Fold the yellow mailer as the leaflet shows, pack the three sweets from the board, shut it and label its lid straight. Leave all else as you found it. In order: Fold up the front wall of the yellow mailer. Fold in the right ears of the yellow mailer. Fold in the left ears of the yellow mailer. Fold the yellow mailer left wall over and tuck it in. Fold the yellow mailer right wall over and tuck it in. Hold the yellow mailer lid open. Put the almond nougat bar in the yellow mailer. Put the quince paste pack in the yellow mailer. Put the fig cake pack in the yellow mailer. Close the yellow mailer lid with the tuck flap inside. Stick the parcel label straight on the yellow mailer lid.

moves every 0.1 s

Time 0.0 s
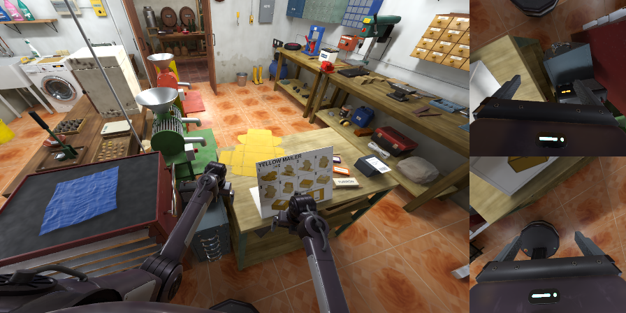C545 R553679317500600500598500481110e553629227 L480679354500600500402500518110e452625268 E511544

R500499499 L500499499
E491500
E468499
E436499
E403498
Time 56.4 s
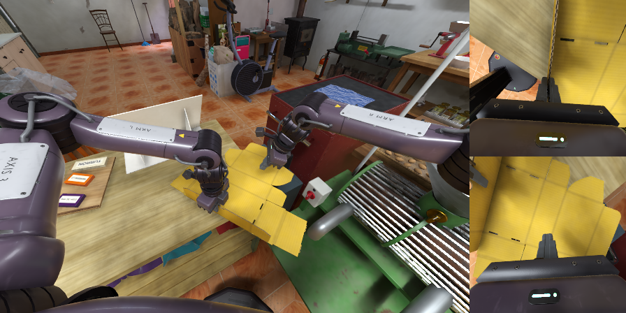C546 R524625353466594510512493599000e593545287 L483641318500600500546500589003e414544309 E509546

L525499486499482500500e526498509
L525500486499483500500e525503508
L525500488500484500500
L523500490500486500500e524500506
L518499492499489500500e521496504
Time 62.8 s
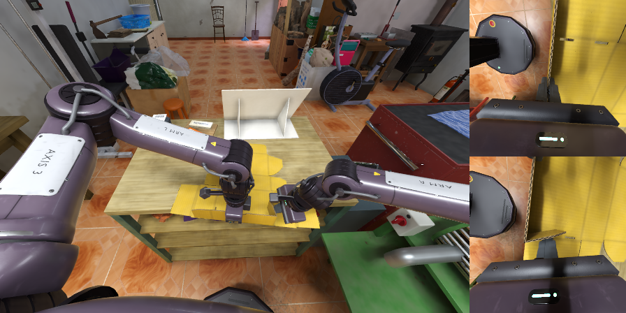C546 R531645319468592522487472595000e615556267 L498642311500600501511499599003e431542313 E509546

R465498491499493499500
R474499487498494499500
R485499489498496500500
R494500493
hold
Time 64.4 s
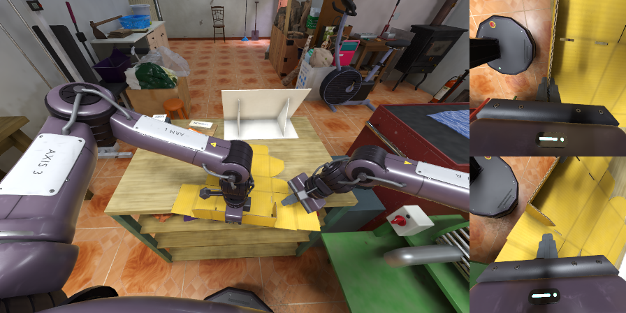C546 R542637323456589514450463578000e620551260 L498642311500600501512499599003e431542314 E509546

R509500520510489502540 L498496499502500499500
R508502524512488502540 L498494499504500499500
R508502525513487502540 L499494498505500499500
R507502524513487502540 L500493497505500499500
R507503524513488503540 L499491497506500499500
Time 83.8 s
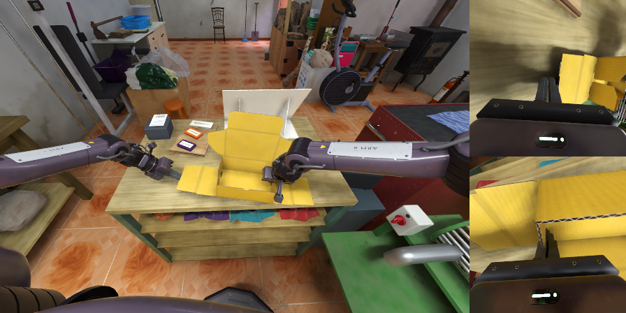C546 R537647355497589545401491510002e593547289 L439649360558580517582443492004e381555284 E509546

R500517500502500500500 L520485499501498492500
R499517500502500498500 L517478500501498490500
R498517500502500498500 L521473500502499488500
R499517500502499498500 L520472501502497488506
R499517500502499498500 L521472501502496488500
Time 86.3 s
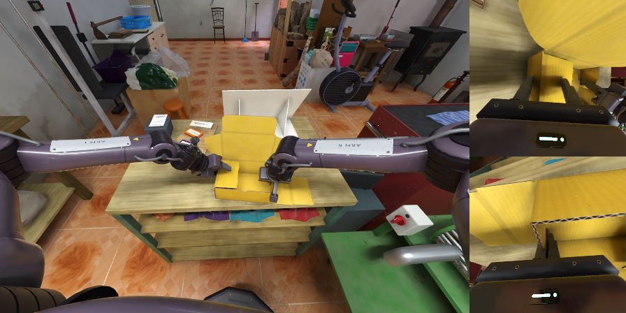C546 R536647355506590544401501511002e587547293 L486635358547579539587452492057e391553296 E509546

L503508500501500520500
L503510500501500519500
L502512500501500519494
L500515500501500519500
L499518500501501517490
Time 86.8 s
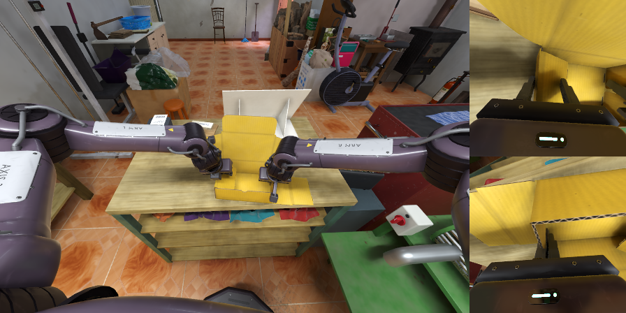C546 R536647355506590544401501512002e587547293 L486640358516590541599487491046e408548308 E509546

L495519501501500515460
L493518501500500511490
L495514501499501505490
L497510500499501501490
L495510500499501501490
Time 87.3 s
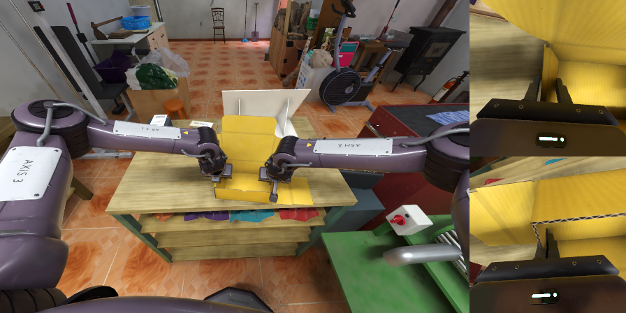C546 R535647355506590544401501511002e587547293 L483644358504591542600500491025e416548312 E509546

L496502502499500500468
R501517499
L496501502
hold
hold
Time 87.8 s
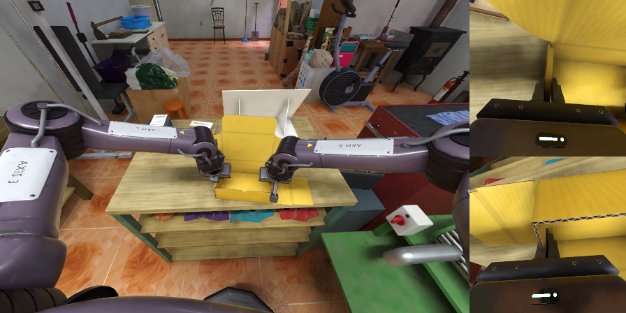C546 R536647355505590544401500511002e587547292 L482644358506591541600498491012e414548311 E509546

hold
hold
L501499501
L502497501
L502496501
L501496501
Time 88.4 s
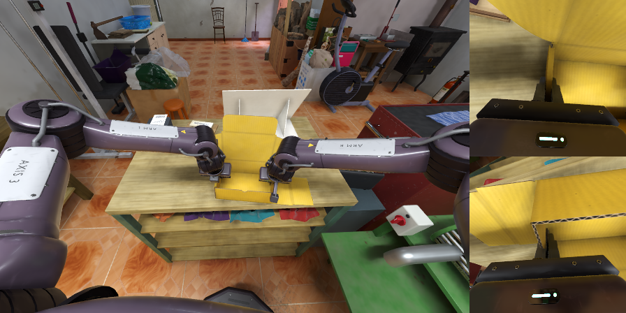C546 R536647355505590544401500511002e588547292 L482643358504591541600500491009e415548311 E509546

L501497501
L500499501
hold
hold
L500503502500501499508
L500508502e500502500
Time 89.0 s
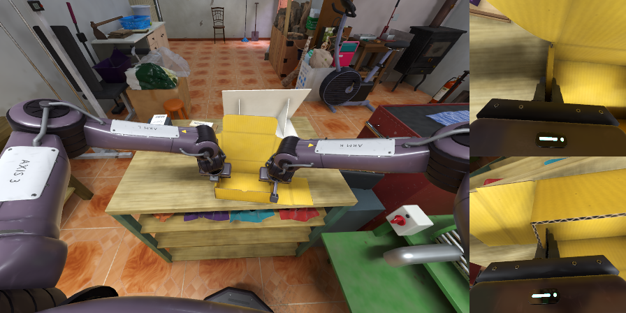C546 R536647355505590544401500511002e587547292 L481644358503591542600500491009e415548311 E509546

L500512502e502504501
Re498506501 L500517502e503507502
L500523502e504511503
L500525501499501500500e504512503
L500523501e503511502
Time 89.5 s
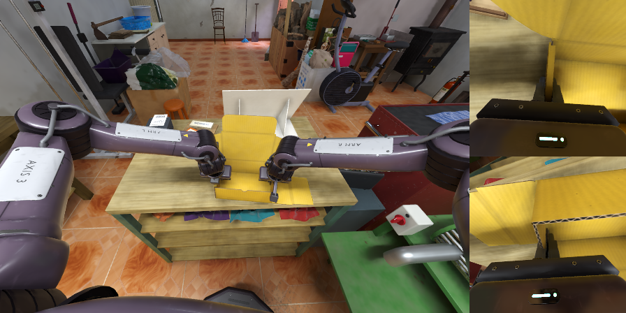C546 R536647356505590544401500511002e587546293 L482648359504591542600500491010e416549312 E509546

L500521501500501500508e503508501
L500521501e502509501
hold
hold
hold
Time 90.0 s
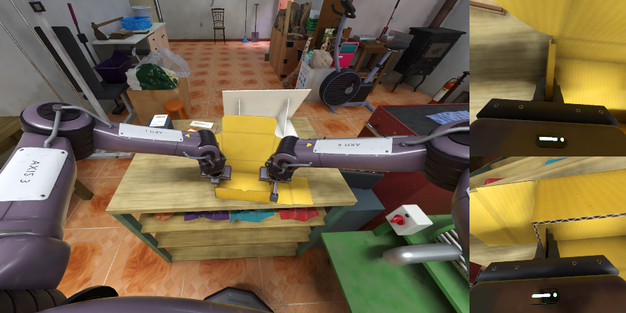C546 R536647356505590544401500511002e587546294 L482649359503592540600500491010e417550313 E509546

R500508500501498500520 L500518502503502499490
R500501501
R499499501501498500500 L500513502
L500509502
L500508502
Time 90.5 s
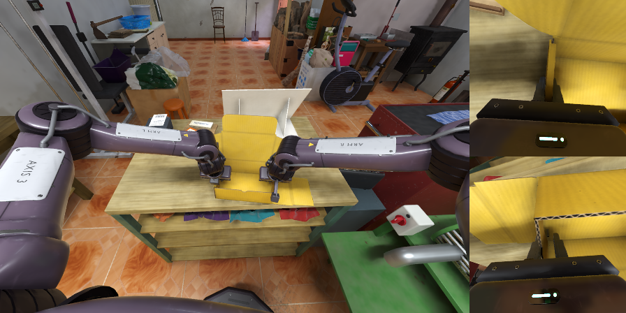C546 R536647355504589545400501509022e587545292 L481648357504592539599500490009e416549311 E509546

R498499500501500501500
R491495502502498504500 L499507501503500500500
R482491503502496507500
R476491504503496508500
R474494504504496507500
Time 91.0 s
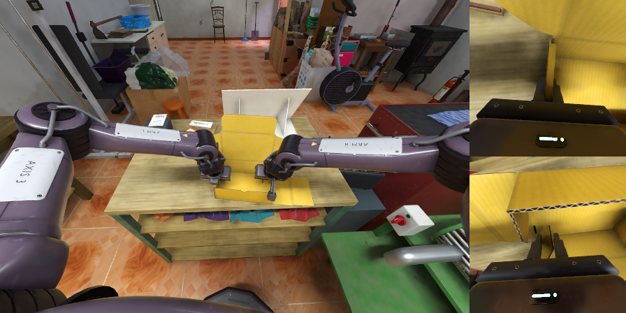C546 R528643356494587548401491504023e589545290 L481648357504592539599500490009e415549311 E509546

R476497508505497505500
R479497513505497504500
R487498514504498502500
R493499511502499501500
R497500506501500501500
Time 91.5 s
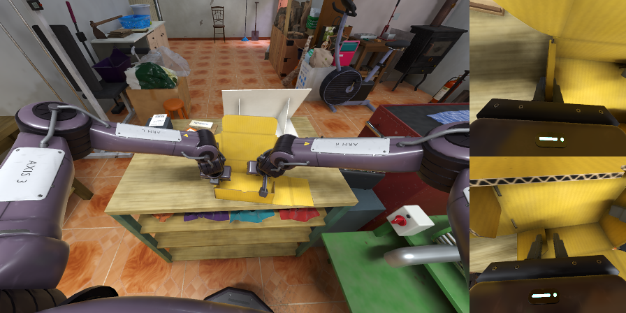C546 R520642362488584553401486500022e586547292 L481649357504592539599500490009e416549311 E509546

hold
hold
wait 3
R501501500
R501502500
hold
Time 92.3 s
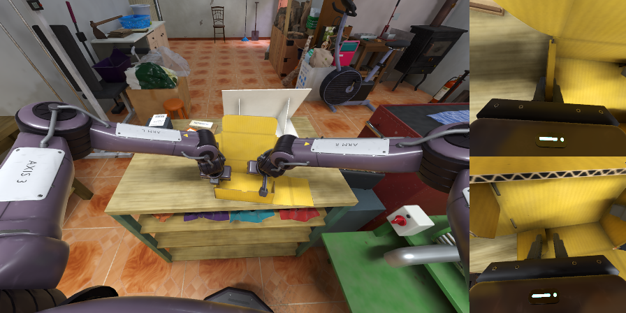C546 R520643362488584554401485500022e586548292 L481649357504592539599500490009e416549311 E509546

hold
R500500500
hold
R504496496499499501500
R510490490498499502500e514492492
R518484483496500505500e524487485
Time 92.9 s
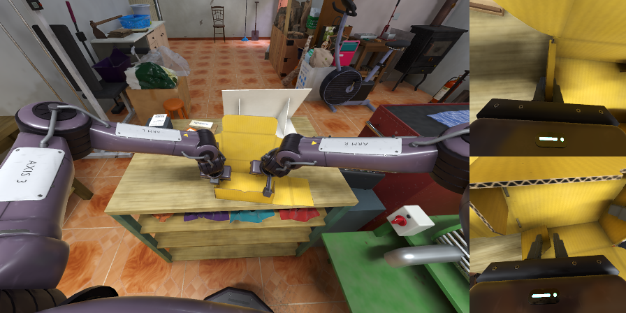C546 R523640359485584552401483499022e589546290 L481648357504592539599500490009e416549310 E509546

R526480477494500507500
R532478476493502509500
R536480479493504512500
R539486483492504512500
R542493488493503511500
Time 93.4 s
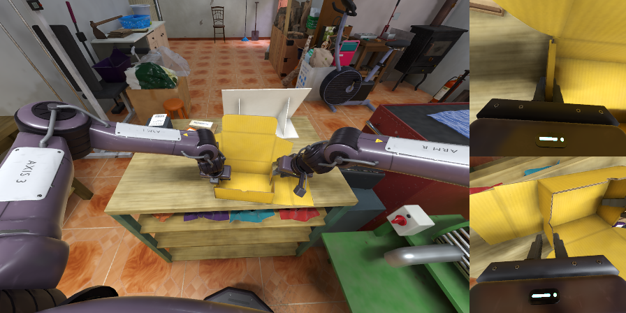C546 R542630349471586542407465508022e610542273 L481648357504592539599500489009e415549311 E509546

R544499491494501509500
R547505493495499507500e519505473
R548508495496498505500e514504478 L499507500504500499500
R548508496496498505500e510504482 L499507500503500497500
R547510496496498505500 L498507500503500495500
